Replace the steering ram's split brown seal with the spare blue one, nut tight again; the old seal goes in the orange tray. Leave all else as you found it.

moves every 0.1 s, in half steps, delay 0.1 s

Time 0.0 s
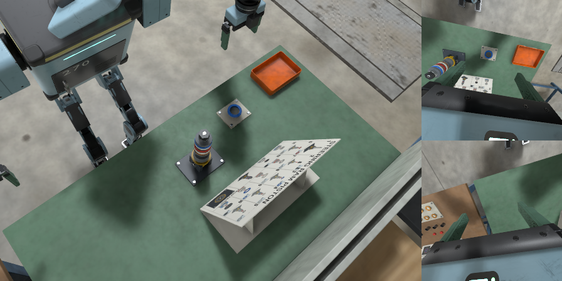C563 R381717314500600500579500561110e313670347 L537706441499600501579500562110e523659516

hold
Le494490499
Le482476499
Le472464497
Le471462494
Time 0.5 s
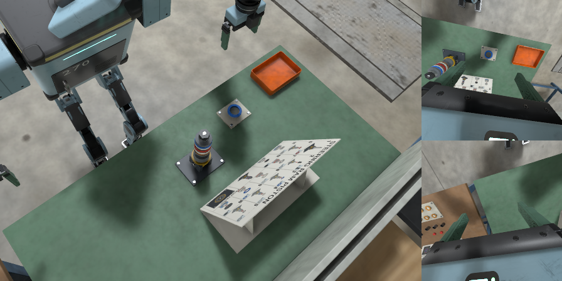C563 R381717314500600500579500561110e313670347 L537706441499600501579500562110e520655515

Le469462494
R498506498503506496466 L504494501492504500460
R498518491507516487500 L510484502479510502460
R499532485511528476500 L517476505464522505460
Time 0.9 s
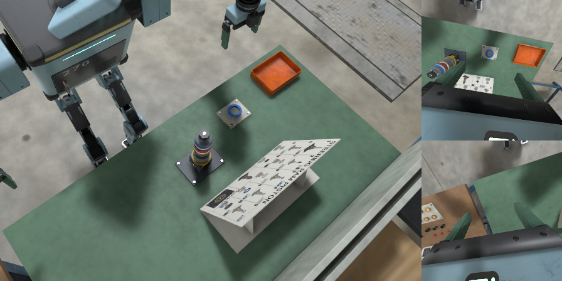C563 R381719313504600502582495557082e311672347 L538705441498600494581505559094e517653518

R500548482517538467500 L524468511450532507460
R504556480521542463500 L527470509444538503466
R511554484521540467500 L524482503447538500500
R517550485520536471500 L522492500451538499500
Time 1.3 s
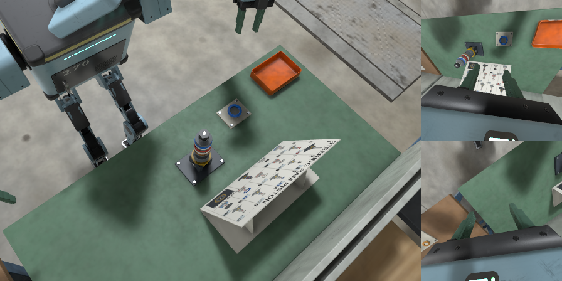C563 R382730309530595511590468529076e304690347 L543699442489590458592525530046e524679532

R527554487525538468500 L521502488450544494500
R539564489532540463500 L518512469447554490500e547666456
R553566492535540464500 L508524449452560485500e532610449
R562564496539538465500 L498530436459558482500e521566453
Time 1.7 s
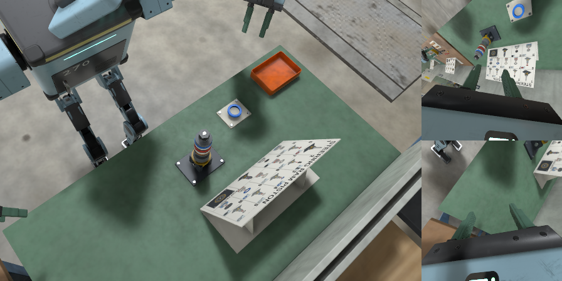C563 R390743307557580518582443493076e301703348 L546701436473570435596521483046e533711525

R567556501537532468500 L487526430465554479500e523550443
R566552505534526474500 L481526431475548481500
R566544505530522479500 L478522435481542482500
R556530505523516484500 L481516450487530485500
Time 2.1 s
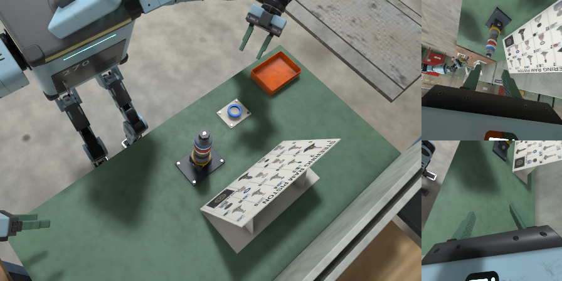C563 R404753308575562523565435462076e308695342 L542706421457562434584501446046e538721511

R543520508519512487500 L483514464490522488500
R539514512514508489500 L483510472492520490500
R539514512514506491500 L483510470492518490500
R539516510516506491500 L484512468494518491500
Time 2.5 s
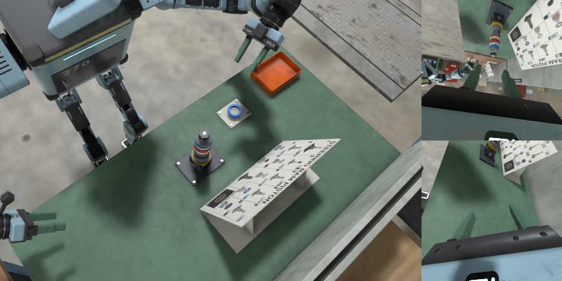C563 R413757309582552525557435449076e314695338 L539709414452561437574491434046e540725502

R541516510516508491500 L482512468494520489500
R540512512516506493500 L482512468494520489500
R542510514516506493500 L479510470494520489500
R538510514514506492500 L479512470494520489500
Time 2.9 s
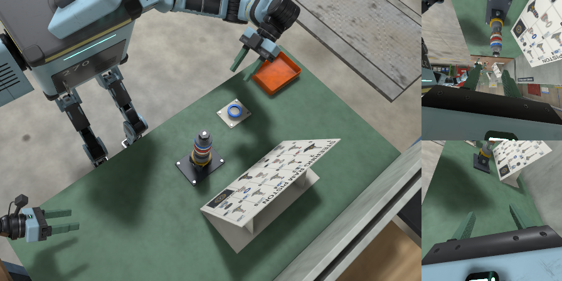C563 R422760312585545526551439439076e317704335 L535711407448563442562482424046e541728493

R525506509509504496500 L481510472496520489500
R511500504 L489506484497512493500
hold
hold
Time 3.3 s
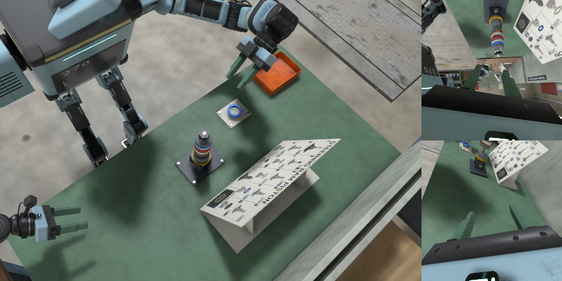C563 R425761313587542526548441436076e318707334 L532713403446564446554477419046e541728487

hold
hold
R498500498
R496500497
R493498495500502500500
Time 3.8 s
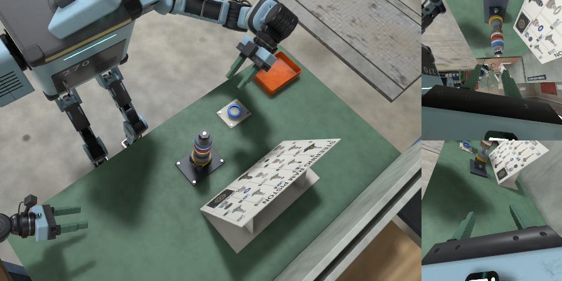C563 R425761313587542526548441436076e318707334 L532713403446564445554477419046e541728488

R491498492
R488496489500504502500
R484496487499504504500
R481496484497506504500
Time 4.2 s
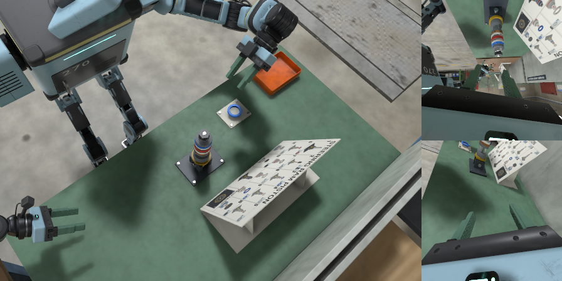C563 R423760311587543524548441435076e316706336 L532713403446564445554477419046e541728488

R477496481497506504500
R475494481497506504500
R473494481499508504500e484488511
R471494480499510504500e484484511
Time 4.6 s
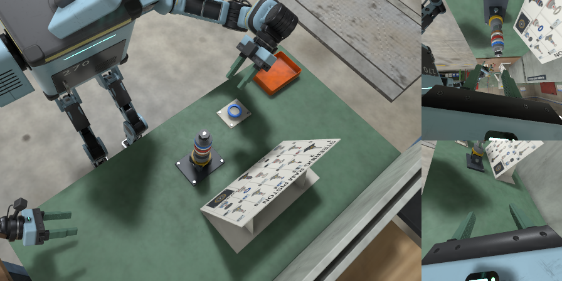C563 R418759307587546520546441434076e312705338 L532713403446564445554477419046e541728488

R468494477498510502500e481490515
R466494477498510502500e479494514
R465494479500510502500
R465496481502512502500
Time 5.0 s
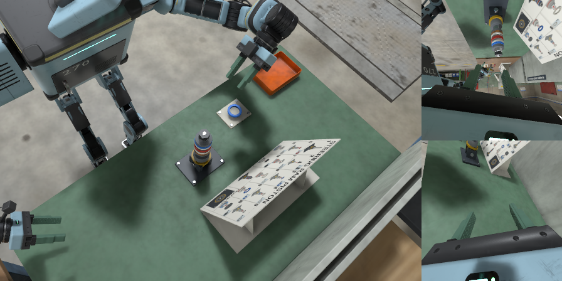C563 R411758302587547513542441431076e308703342 L532713403446564445554477419046e541728488

R465498481502512502500
R467496481502512500500
R469498484502512498500
R470500486504512499500
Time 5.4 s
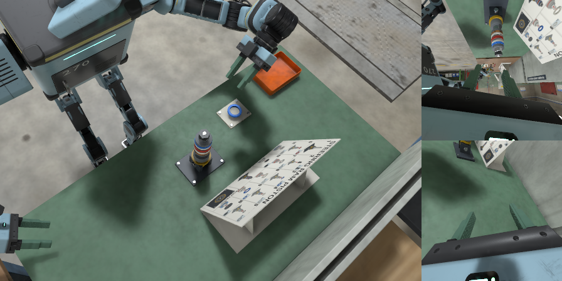C563 R404757299588548506536442427076e303706346 L532713403446564445554477419046e541728488

R474504489505512497500
R479504492505510497500e484516517
R485506495507510495500e489512512
R490508498507510493500e492510511
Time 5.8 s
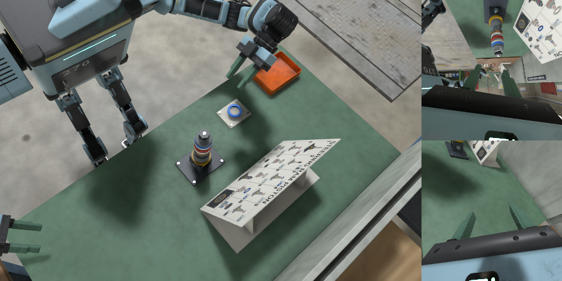C563 R398758297589546500529445422076e300708350 L532713403446564445554477419046e541729487

R498508502507508493500e497506507
R505512505509506494500e502504500
R513508507508504491500e508496491
R519510508508502491500e498586520 Le498498502
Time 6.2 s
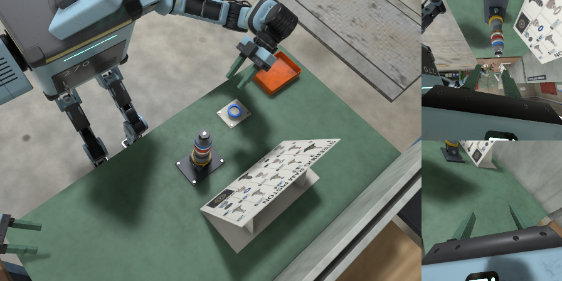C563 R399760297591541498521448417076e300709350 L532713403446564445554477419046e541729487

R526510511510500492500e500606522
R547516519512498488500e511620514
R575522531515494487500
R599516536515490485500
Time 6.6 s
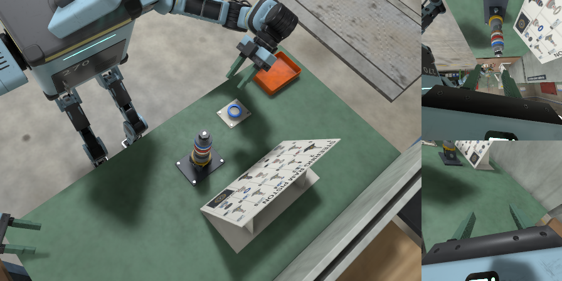C563 R398761297592538497517450415076e298718353 L532713403446564445554477419046e541729487

R608510539515486485500
R608502541513486484500e552574473
R594494539511486488500e548550473
R568490529505490493500e537530479
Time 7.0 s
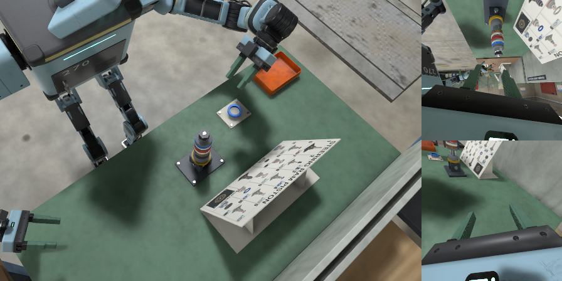C563 R417763305595529507520457412076e307733349 L532713403446564445554477419046e541729487

R552492524505490495500e530520481
R554490527503490494500e532518480
R554488525503490496500e532514480
R554488527503490496500e534512480
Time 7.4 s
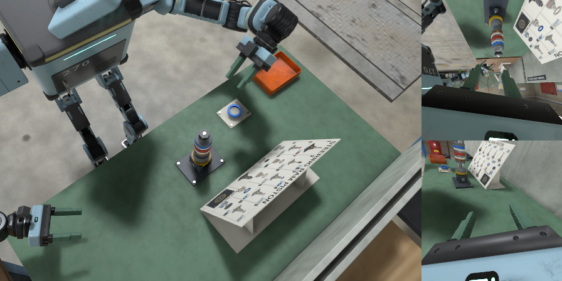C563 R429761310596525515525459412076e314737345 L532713403446564445554477419046e541729487

R550486526501490496500e532508482
R544486527500490498500e530506481
R540488524500490498500e528504483
R536490523500490498500e528502483
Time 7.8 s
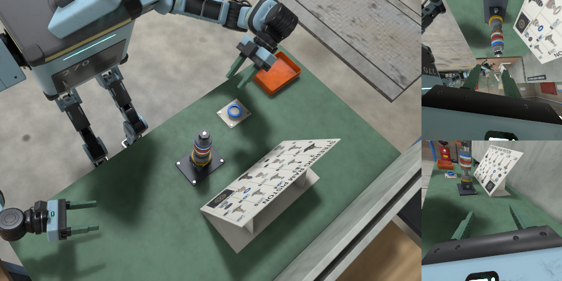C563 R439758316595523523531459414076e321739341 L532713403446564445554477419046e541729487

R535488521498492500500e525498485
R529490520498492500500e523500486
R525490517498494500500e518498489
R520494514500494500500e516498491
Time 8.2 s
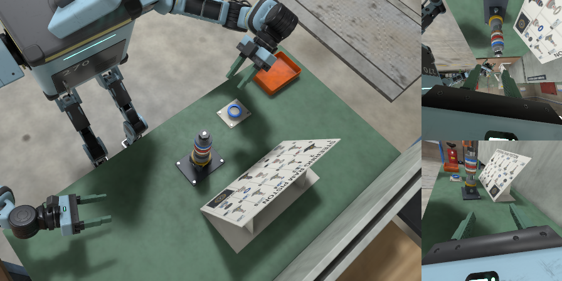C563 R446756320593523529536458417076e325738338 L532713403446564445554477419046e541729487

R516492511500496500500
R513496509500496500500
R509496508
hold
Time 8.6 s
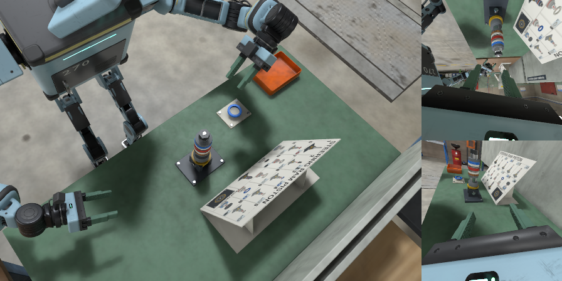C563 R449754323592523532539458418076e328738337 L532713403446564445554477419046e541729488

hold
hold
R517506509504500499500 L492502488497508493500
R537510521511498498500 L482502476494520489500
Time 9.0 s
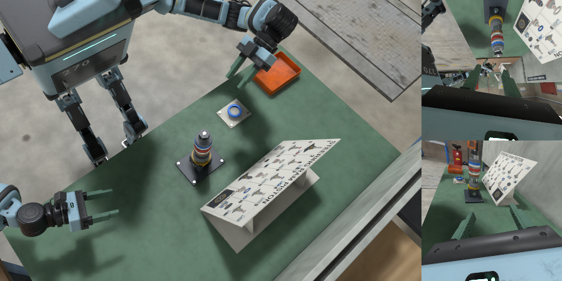C563 R450754323592523532539458418076e329739337 L532713403446564446554476419046e541729486

R560516536518498500500 L471504462494532480500e504490448
R575518545523498498500 L464506452491540474500e505476444
R582516559523496498500 L461510448490548469500e503468442
R587512566525496499500 L461514448488552467500e502462437
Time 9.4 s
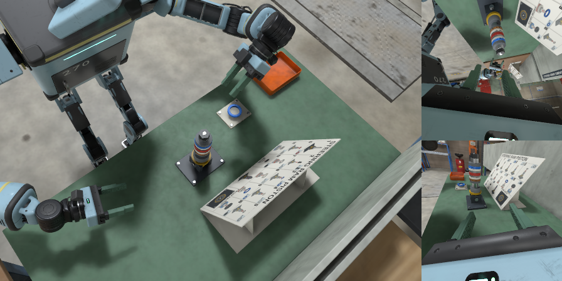C563 R464758332592517536540469414076e341746336 L525714394444570456526465410046e542724474

R586510572525496499500 L463520448488552465500e499460441
R585506576525496499500 L465522450491554462500e497454440
R581498577523496498500 L468524455492558458500e496440446
R577494578523496498500 L475528461495560454500e493436450
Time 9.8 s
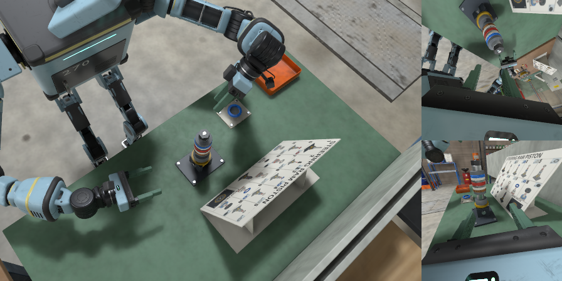C563 R482759348590509542543485411076e358753338 L517718384450582473478458412046e541714462

R569488575521494498500 L484522468498562449500e491426453
R560490569518494500500 L488522475500566445500e486424455
R543490549515496499500 L494516480504560446500e482422458
R526492534508498500500 L495514483508552451500e478424465
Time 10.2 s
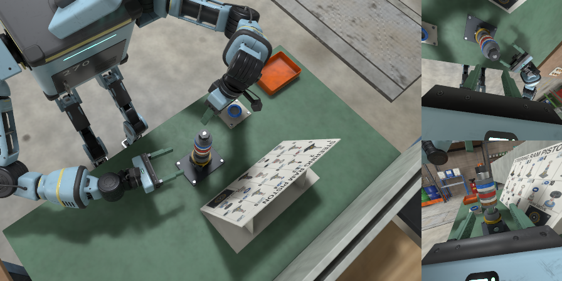C563 R496757363588502547547498412076e371757341 L514723377476597491427476436046e538698452

R511498518504500501500 L497512485507536463500e479442470
L496508487507522475500e482462476
L497508493504510489500e491486486
L498500498501504496500e497496495
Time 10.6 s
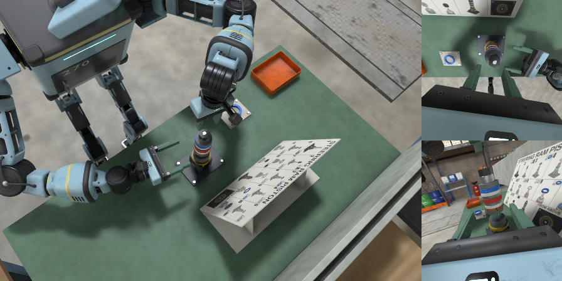C563 R499756367588500547547500412076e372757341 L513726374499600500411500455046e534689447

hold
hold
L499510496500486500500
L499524494500472500500
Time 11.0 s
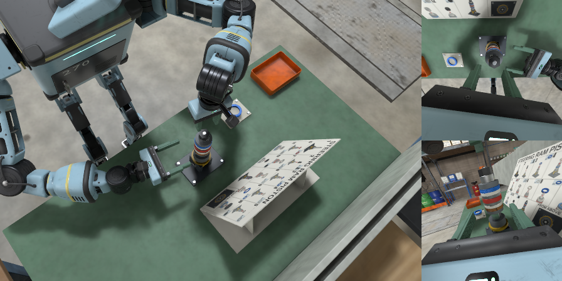C563 R499756367588500547547500412076e372757341 L513726374500600500411500455046e534690446

L500540492500466500500
L500546492500466500500
L499546496500478500500
L498538498
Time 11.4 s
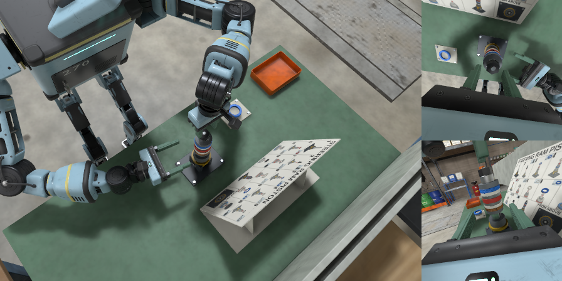C563 R499756367588500547547500412076e372757341 L513734373500600500424500435046e535694446

L500522500
hold
L500500500
hold
L500500500500500500460
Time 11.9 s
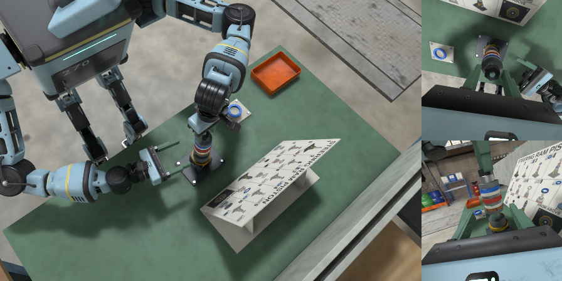C563 R499756367588500547547500412076e372757341 L513738373500600500425500434046e535696446

L500500500500500500460
L500500500500500500460
L502500502500500500468
R502500500 L502500502500492500500
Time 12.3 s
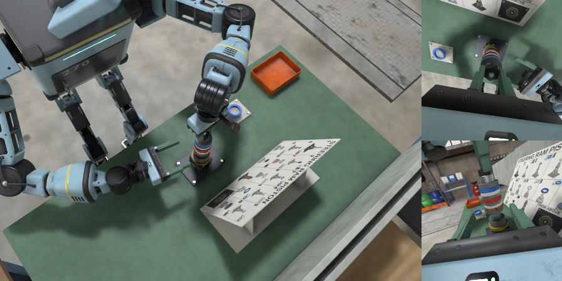C563 R499756366588500547547500412076e372757341 L513738372500600500425500434029e535696446

L502500502502456500500
L502500502502418500500e500490502
L500500502502396500500
L500500502502388500500
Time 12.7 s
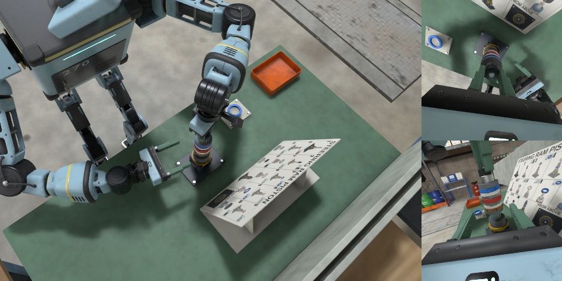C563 R499756367588500547547500412076e373757341 L513738372500600500456500410029e535695446

L500500502502384502500e500492502
L500500500502382502500
L498500500502384502500
L498500498502384502500e498494498
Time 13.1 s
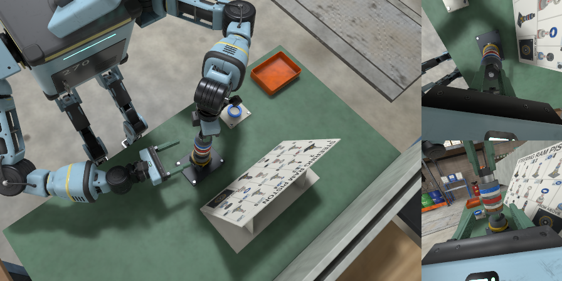C563 R499756367588500547547500412076e373757342 L513738373501600500539499408029e535693447

L498500498501384504500
L501500496501384504500
L501500496501384504500e498490500
L501498494500384502500
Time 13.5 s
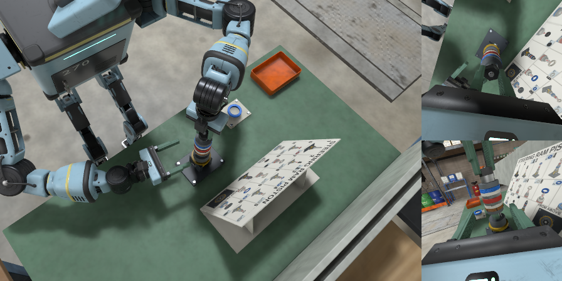C563 R499756367588500547547500412076e373757341 L512738373501600500595499469029e535692447

L503498494500384502500
L503498494500386502500e498494498
L505498495500382502500
L505498495500380502500e499488504
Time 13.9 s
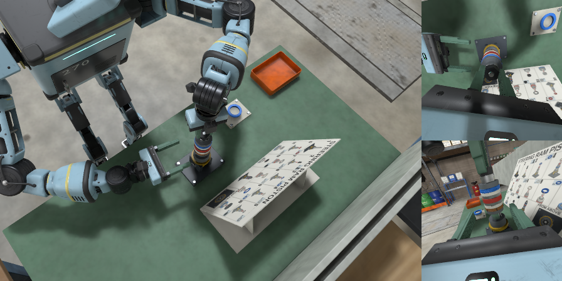C563 R499756367588500547547500412076e373757341 L512738373501600501586499551029e535690447

L507498495500380502500
L507498495500378502500
L509498496500378500500e499490504
L509498498500378500500e498484502
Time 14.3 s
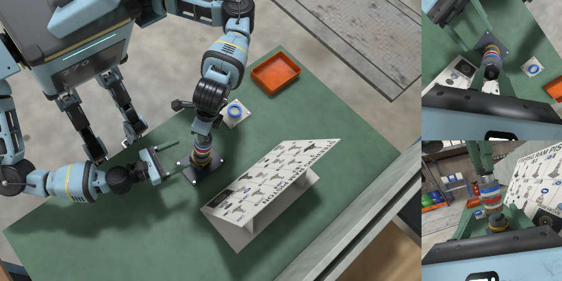C563 R499756367588500547547500412076e373757341 L512738373500600501514500599029e534688447

L509498498500382500500e499484506
L508498500502390500500e498488502
L508498500502412500500e498488502
L508498502502454500500e500496502
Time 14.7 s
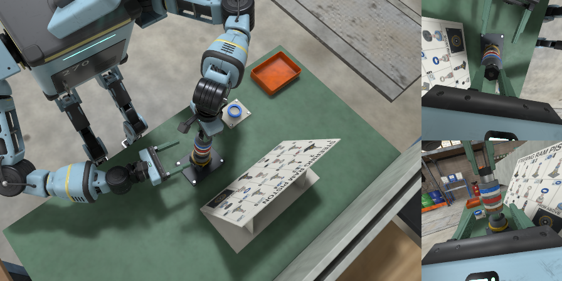C563 R499756366588500547547500412076e373757341 L512738372500600500437500577029e534686447

Le500500500
L508500502500498500500
hold
hold
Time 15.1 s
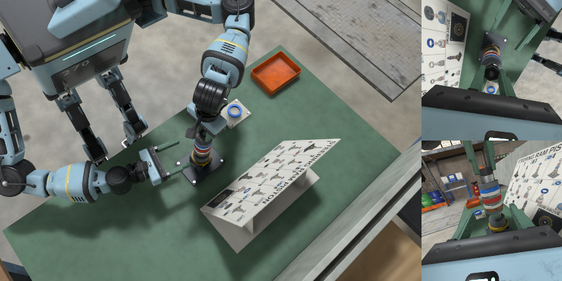C563 R499756366588500547547500412076e373757341 L512738372500600500428500569029e534686447

L502500500
hold
hold
hold
L500500500500500500500
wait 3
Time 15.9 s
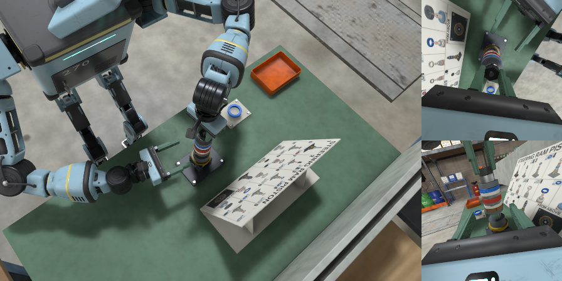C563 R499756367588500547547500412076e373757341 L512738372500600500427500569029e534686447

L500500500500500500512
hold
hold
hold
L500500500500508500500
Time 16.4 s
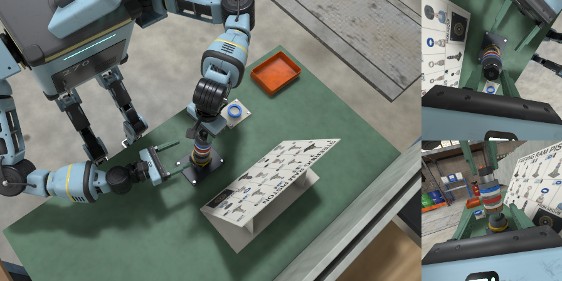C563 R499756367588500547547500412076e373757341 L512738372500600500427500569041e534686447

L502500500500544500500
L506500501500582500500
L506500503500606498500e502508500
L502500500498616498500
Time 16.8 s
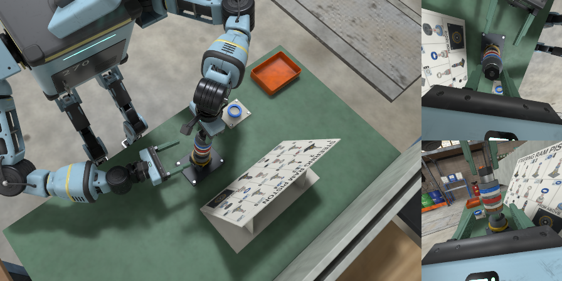C563 R499756367588500547547500412076e373757341 L513738373500600500461500592041e534687447

L500500500498620500500
L500502502500620500500e501508496
L500498500500620498500
L500500500498622498500
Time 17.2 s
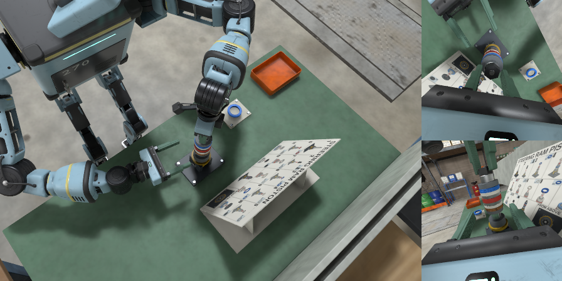C563 R499756367588500547547500412076e373757341 L513738373500600500547500589041e535689447

L500500500498622500500e502510500
L500500500500620500500
L500500500500620498500e500504500
L500500500498620498500
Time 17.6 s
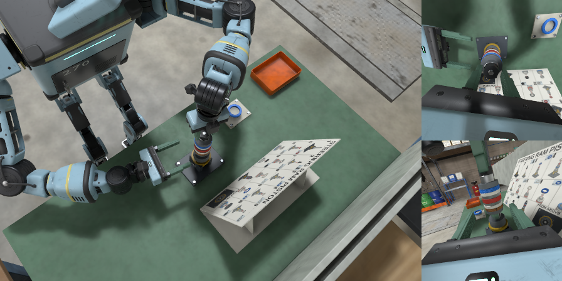C563 R499756367588500547547500412076e373757341 L513738373500600500598500519041e535691447

L500500500498620500500
L500502500500620500500e500508498
L500500500498618498500
L500498500498618498500e500502500
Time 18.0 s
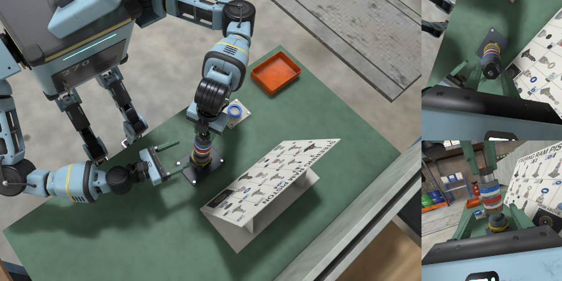C563 R499756367588500547547500412076e373757341 L513738373500600500576500436041e535693446

L500500500500616500500
L500500500500614500500
L500502500498614500500e500504498
L500500500498614498500
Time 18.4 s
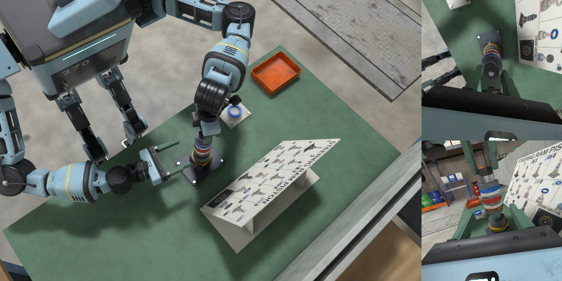C563 R499756367588500547547500412076e373757341 L512738373500600500501500400041e535694446

L500500500498614498500
L500500500498616500500e502504502
L500500500498612500500
L500498500498606500500
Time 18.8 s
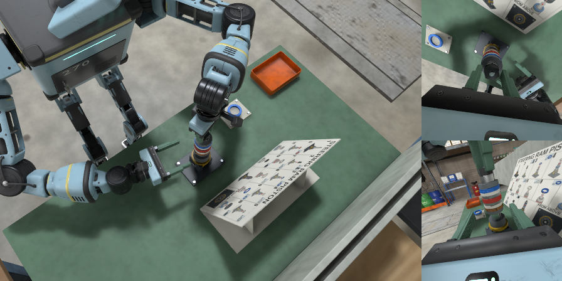C563 R499756366588500547547500412076e373757341 L513738373500600500426500433041e535695446

L500500500500578500500
L500500500500536500500
L500502500
hold
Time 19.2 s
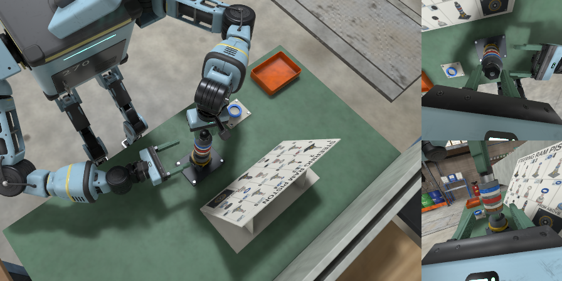C563 R499756367588500547547500412076e373757341 L512738373500600500404500472041e535696446

L500500500500500500460
hold
hold
hold
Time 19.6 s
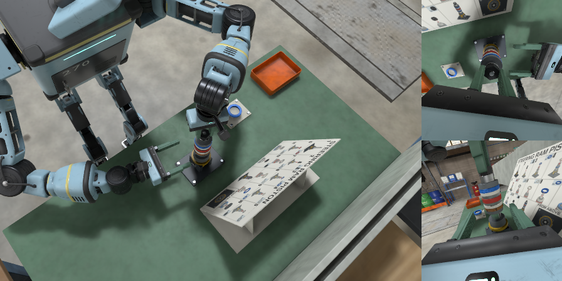C563 R499756366588500547547500412076e373757341 L512738373500600500404500473029e535697446

hold
L502500500500472500500e500492502
L502500500500432500500
L502500500502402500500
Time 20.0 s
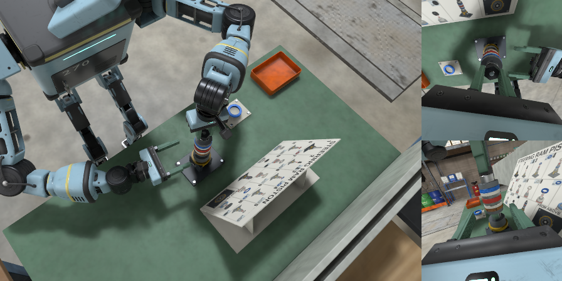C563 R499756367588500547547500412076e373757341 L512738373500600500412500452029e535696446

L502500500502388500500e498492498
L502500500502386500500
L502500500502384500500
L502500500502384502500e500494500
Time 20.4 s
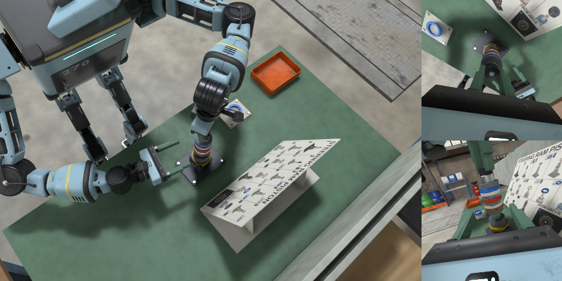C563 R499756367588500547547500412076e373757341 L512738373500600500477500403029e535695446

L502500498502384502500
R500500500 L502500498502384502500
L502500498502384502500e498490500
L502500498502384502500
